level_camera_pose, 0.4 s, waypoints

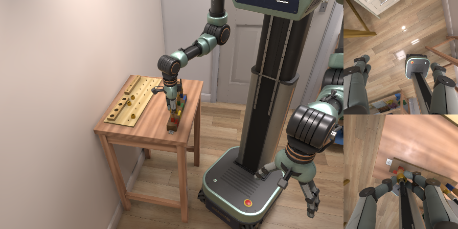R -42 739 909, 0 100 4, -17 -4 98, 11, tips 0 -15 145, 12 14 147, -12 12 146. L 257 597 374, 0 100 0, -72 0 69, 126, tips 0 75 145, 12 -74 147, -12 -74 147. Base. Camera 850, -4 65 76, 100 6 0
R489685477500600504483496598011t500500500i500500500m500500500 L564649344500600500428500569126t500500500i500500500m500500500 B500500500

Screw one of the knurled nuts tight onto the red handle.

R489685477502600503543497590000t500521490i500482492m500485493
